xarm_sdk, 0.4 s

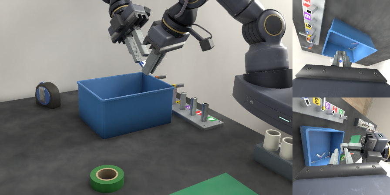R 555 -96 1021, -12 71 -70, -35 63 70, 19. L 549 -50 997, 25 -43 -87, 86 50 0, 9. Camera 884 676 1222, -39 -85 -35, -92 40 4
right.set_servo_cartesian([554.6, -95.8, 1020.9, 135.0, 10.1, -160.7])
right.set_gripper_position(147)
left.set_servo_cartesian([549.4, -50.1, 996.6, 180.0, 29.8, 120.2])
left.set_gripper_position(70)

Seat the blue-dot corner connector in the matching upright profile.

right.set_servo_cartesian([551.0, -82.5, 1010.8, 134.7, 10.2, -160.5])
left.set_servo_cartesian([549.5, -50.5, 996.8, 180.0, 29.8, 120.3])
left.set_gripper_position(0)
